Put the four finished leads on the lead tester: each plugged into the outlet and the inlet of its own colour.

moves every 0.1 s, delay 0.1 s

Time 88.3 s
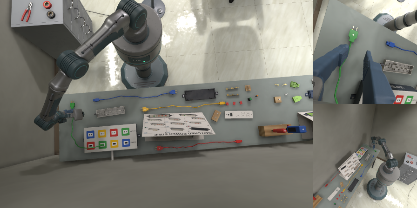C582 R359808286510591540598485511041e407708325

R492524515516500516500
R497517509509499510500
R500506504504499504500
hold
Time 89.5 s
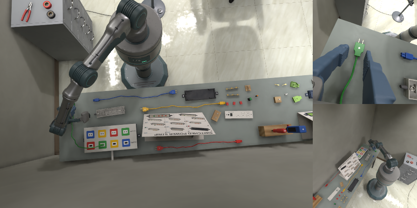C582 R355822293493581558599500512041e409723323

R498505513
R500504507
R501502503
R501501502
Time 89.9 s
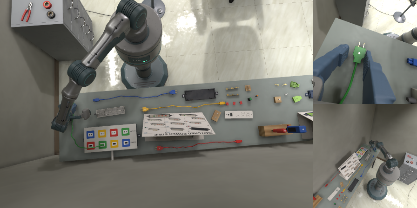C582 R354824296493582557599500512041e408722324

hold
R501500502500500500478
hold
hold
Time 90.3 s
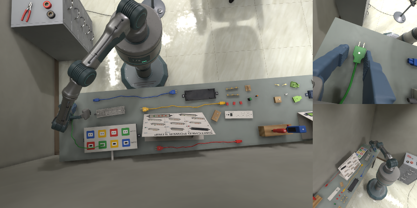C582 R354824296493582557599500512033e408722324

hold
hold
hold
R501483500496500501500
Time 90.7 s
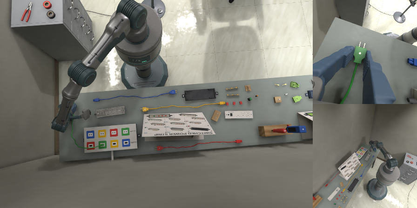C582 R354824296493582557599500512028e408722324

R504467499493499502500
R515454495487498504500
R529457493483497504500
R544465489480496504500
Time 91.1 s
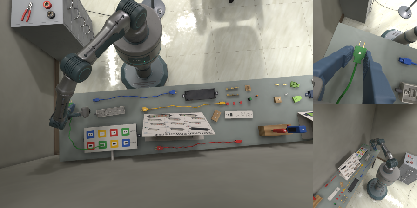C582 R359810294487589543599507514029e411693325

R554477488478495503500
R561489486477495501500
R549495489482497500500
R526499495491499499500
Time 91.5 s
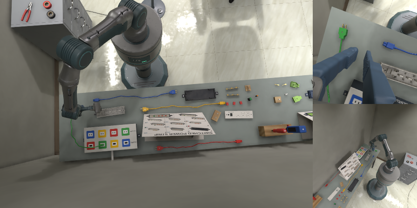C582 R381804289482597515597515517019e423668330

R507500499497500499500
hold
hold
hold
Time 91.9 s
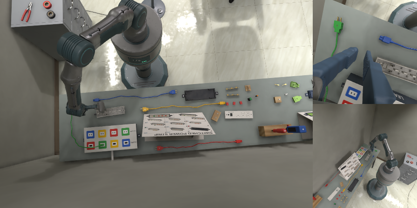C582 R382804288483598513597515517019e424667330

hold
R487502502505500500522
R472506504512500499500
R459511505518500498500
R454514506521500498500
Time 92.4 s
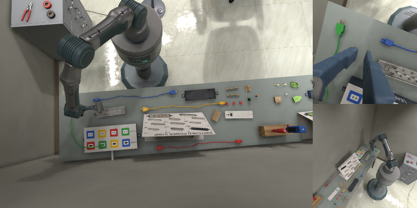C582 R373807289484595526598511519041e419677327

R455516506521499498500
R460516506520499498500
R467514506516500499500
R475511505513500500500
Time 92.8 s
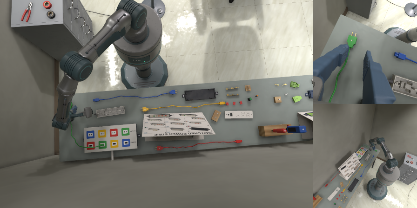C582 R357813290488587548598502521041e410706323

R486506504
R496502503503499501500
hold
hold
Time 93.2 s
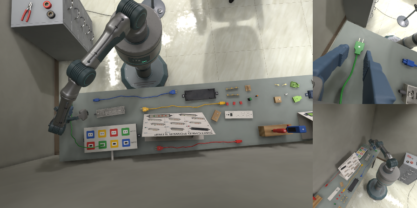C582 R352816291488582556598500521041e409717322

hold
R499511505
R497521510
R495521516500501500500
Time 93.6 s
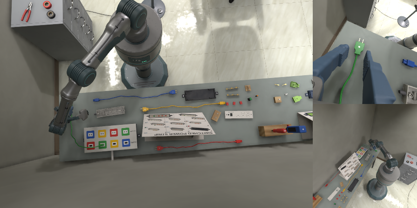C582 R352818292488582556598500522041e409720323

R493510516
R496505513
R499505508
hold
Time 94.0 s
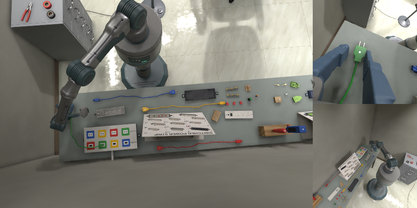C582 R349824297488582556598500521041e407720324

hold
R501500501500500500478
hold
hold
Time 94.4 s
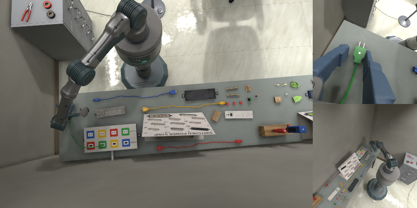C582 R349824297488582556598500521037e407721324

hold
hold
hold
R502483500496500501500
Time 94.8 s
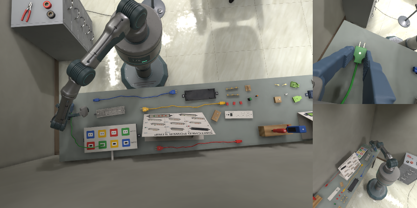C582 R349824297488582556598500521028e407721324

R504466498492499502500
R516452494486498503500
R532456493482498503500
R547466489479497503500
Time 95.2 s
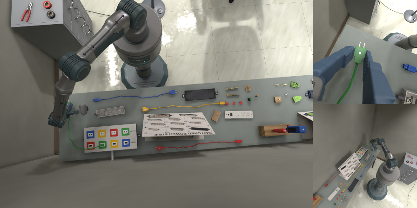C582 R357808295482591538597510523028e410691327

R558479487478496502500
R564490485478497500500
R565495484477498498500
R565499485476499497500
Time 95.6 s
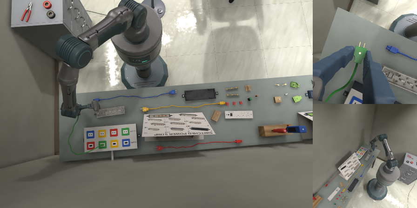C582 R379804289479597512596517523028e423667331

R566500485475499496500
R567501485475500495500
R567501484475500493500
R567501485476501492500
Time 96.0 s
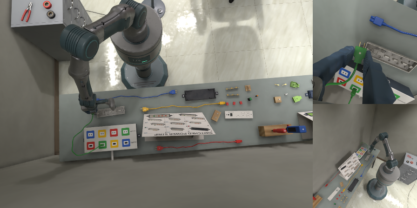C582 R405804282485596478597519516028e433657333

R567501485476501491500
R571503485476501490500
R569502480476500489500
R564501473475500488500
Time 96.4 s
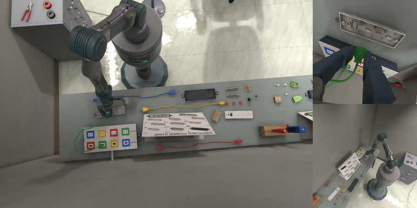C582 R434804273496584445599510509028e442657329

R559500466475499488500
R547500460476499489500
R535500456479499492500
R520501458484498495500
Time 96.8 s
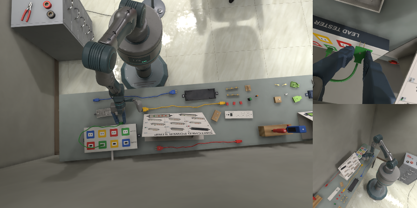C582 R450804259506565425600500507028e449668319

R510501464489498498500
R503501478494499500500
hold
hold
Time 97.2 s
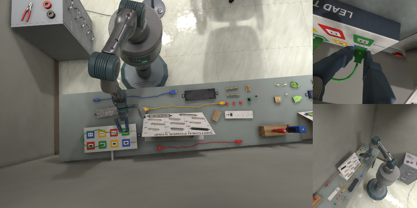C582 R452804249508557418600499509028e450674315

R500499501
hold
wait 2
R501500501
R501501501499500500500
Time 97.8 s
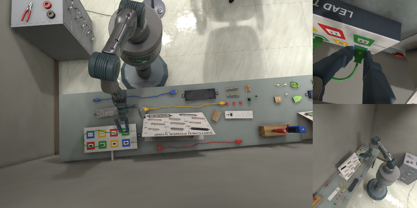C582 R452804249508557419600500509028e450674315

R501505501
R500508501
R500508501
hold
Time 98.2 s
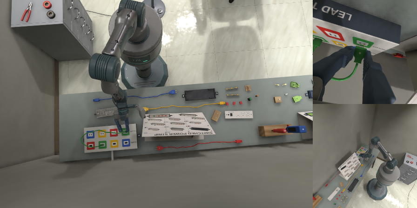C582 R452807249508556418600499509028e449677314

hold
hold
R500508501
R500514501
R500518501
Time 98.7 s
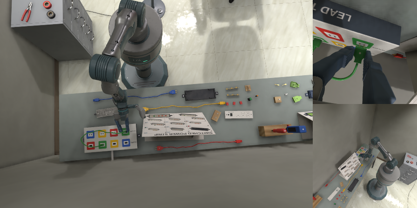C582 R452808249508556418600500509028e449679313

R500519501
R500522501
R500520501
R500515501
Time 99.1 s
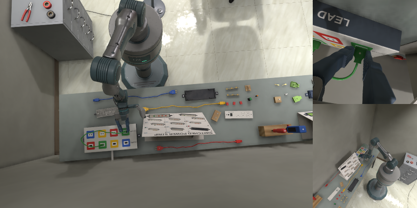C582 R452809249508554416600500509028e449682312

R500509501
R500503501
R500498501
R500497501
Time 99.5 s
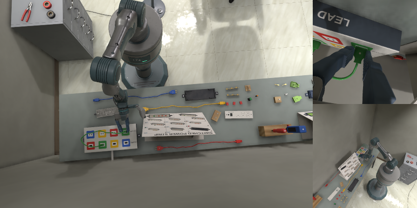C582 R452809249508555417600500509028e449680313

hold
hold
R500497501500501500513
hold
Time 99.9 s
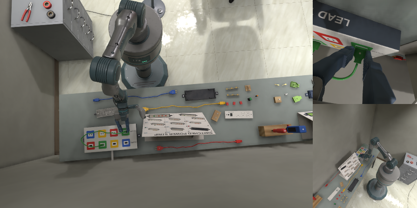C582 R452809249508557418600500509028e449679313

hold
hold
hold
hold
R502490515503500500500
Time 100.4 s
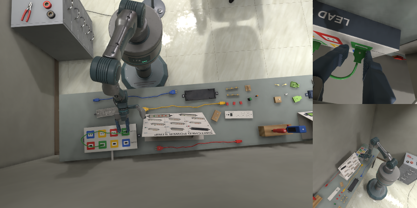C582 R453809249507557418600500509041e450679313

R505483529506498501500
R511481538513493504500
R516487537520488508500
R521491533523484511500
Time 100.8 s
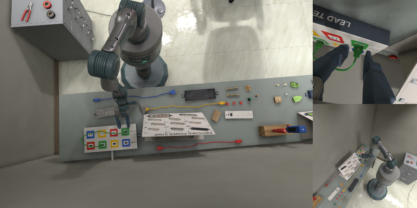C582 R455804260510566426599502514041e452665320

R523495530522482513500
R524498527521480514500
R524498525520480515500
R523499523519480516500
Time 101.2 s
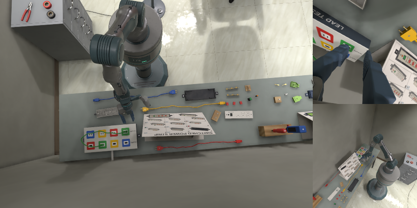C582 R465802272511588454589512543041e461654326

R523500522518480516500
R522501520517480517500
R521501519516480518500
R520502519515480519500
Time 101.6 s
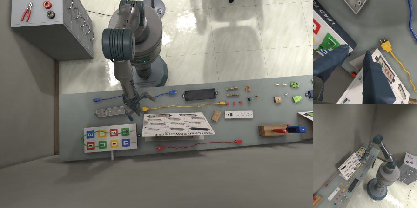C582 R472802278501597475573517566041e473651328

R520503519514480519500
R518502517513481520500
R517502516513481521500
R516503516512482521500
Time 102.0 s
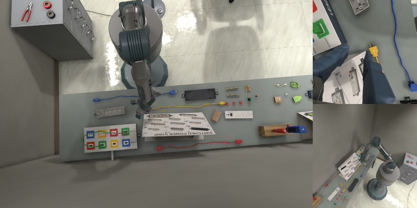C582 R480803285479597491547518587041e488655328

R515504514511482522500
R514505513511482522500
R513507513511482523500
R509511512510484524500
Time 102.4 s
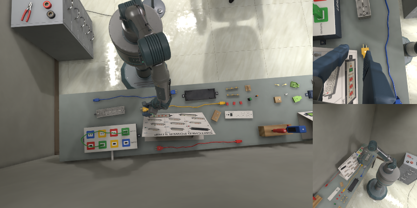C582 R487806291448586497514512598041e505664326

R505515510509485524500
R499519506508488521500
R495521503506491518500
R494515502503496511500
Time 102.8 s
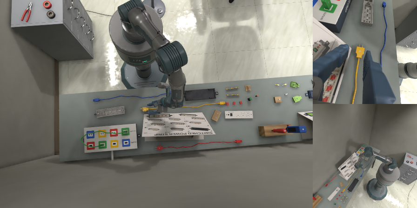C582 R488812293428569496496502600041e519681323

R497506502501498504500
hold
hold
hold
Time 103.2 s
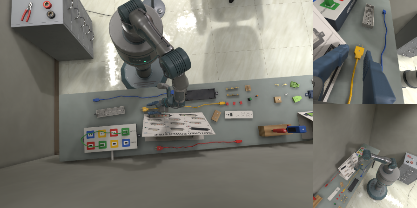C582 R487815294423564495493500600041e521684323

R499499500
hold
R497499500
R497499500
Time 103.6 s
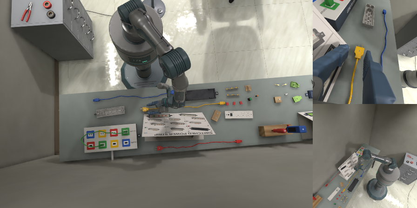C582 R487815293423564495493500600041e520684323

hold
hold
hold
R495511501500499500494
R490521502
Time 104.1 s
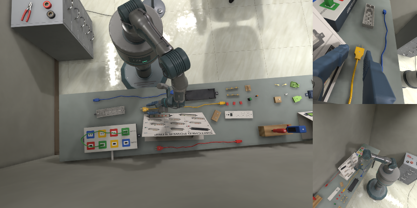C582 R487815293424564495493500600041e520685322

R484521500500499500500
R483512498
R487507498
R493506500
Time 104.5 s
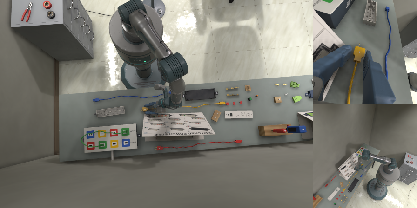C582 R481823293423564494492500600035e518691319

hold
R499502501500499500484
hold
hold
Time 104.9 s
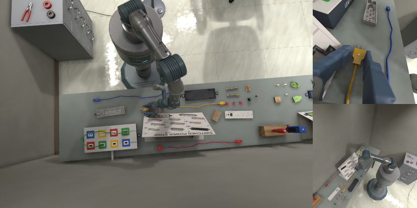C582 R480824293423564493491500600031e518691319

R499502501500500499500
hold
hold
R496483500499501499500
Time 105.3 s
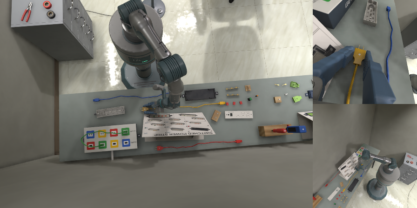C582 R480824293423564493491500600028e518691319

R492463500498501499500
R489443500496502498500
R487437502496502498500
R485434503497500498500
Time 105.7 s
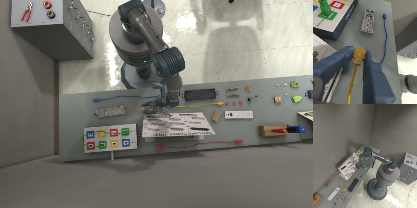C582 R477805292425566492493505600028e512673324

R482434506499497498500
R478435510500495499500
R475437513501495499500
R472441517501495499500
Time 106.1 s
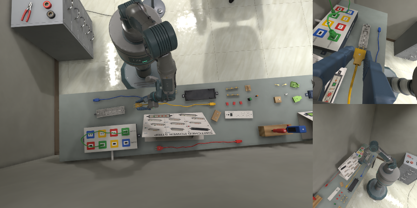C582 R469780296428568487487506599028e500648337

R470443520500495499500
R467445524499495500500
R464448526499496500500
R459452527499499500500
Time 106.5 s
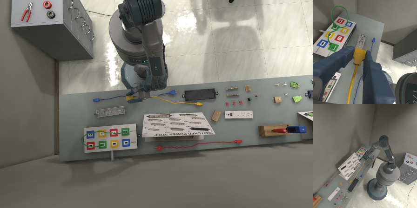C582 R454756306431570480479507598028e486629359

R454456525498501501500
R448462523498504501500
R443468520498507502500
R438476516499509502500
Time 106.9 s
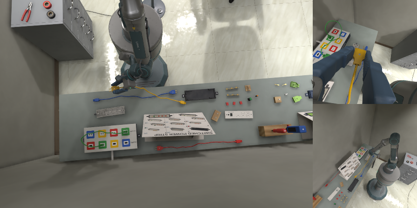C582 R436743314430569482483509598028e474620379

R435482513500510503500
R432489509502511503500
R432494507503511503500
R431498505504510503500
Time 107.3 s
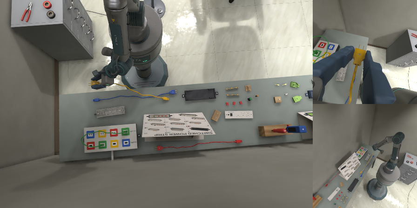C582 R410738318427568493497507600028e466620380

R432499505504509504500
R434499504504508503500
R439499504503507503500
R447499503502505503500
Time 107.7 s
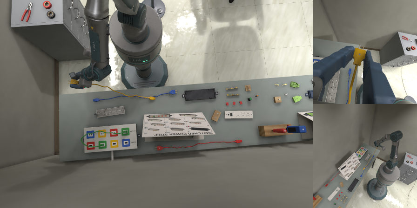C582 R384738320425566505508501600028e456623373

R457499502501504503500
R475499501501503502500
hold
hold
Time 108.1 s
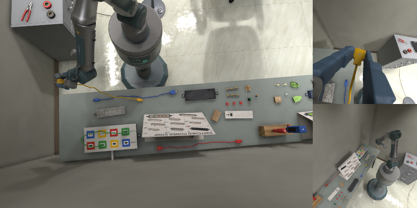C582 R372738321423564510512500599028e451625369

hold
hold
hold
hold
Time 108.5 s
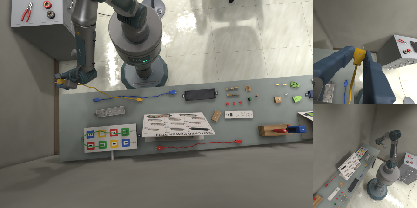C582 R372738321423563510512500599028e451625369

R502498502
hold
hold
hold
R509503484492500497500
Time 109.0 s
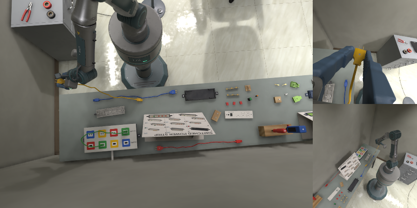C582 R372738321423563510512500599028e451625369

R517507466484501494500
R524510453477502490500
R526511448473503487500
R528511446471504484500
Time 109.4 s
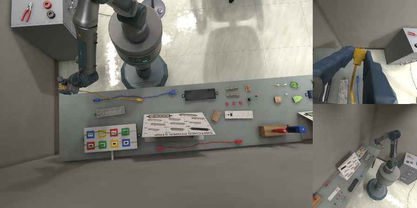C582 R379741307429571496515521597028e452626367

R529512445472505482500
R530512445473506481500
R531513445474507479500
R532516447475507478500
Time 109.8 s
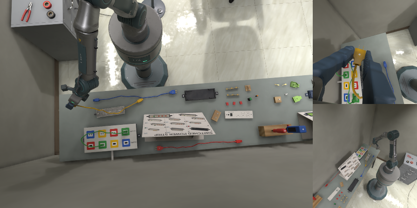C582 R390746284446580473532549581028e451628362

R532521450477508477500
R528533458480510475500
R522543468484512473500
R514551480487514473500
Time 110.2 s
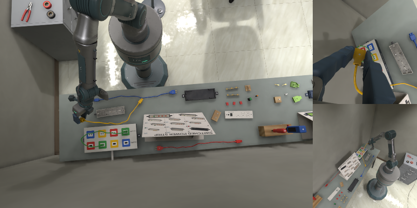C582 R402760264470583454563554556028e447635351

R508553490489516474500
R504554497491517474500
R503554501491518474500
R504555500492519474500
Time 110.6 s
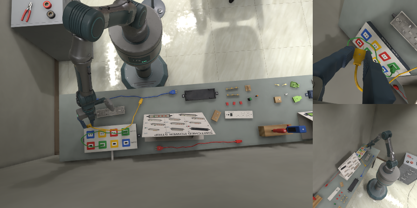C582 R404779260486585449586536536028e436648340

R505553496492519474500
R511549487492515477500
R515542478492511481500
R519527472493505488500
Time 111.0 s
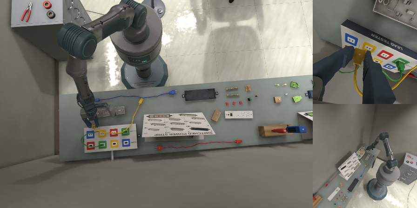C582 R407799256501581441599506511028e427665330

R519512473494500494500
R513501483
R506498494
hold
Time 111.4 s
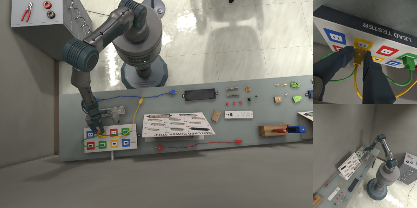C582 R412805247507577436600499509028e428670326

hold
hold
R501501501
R502503500
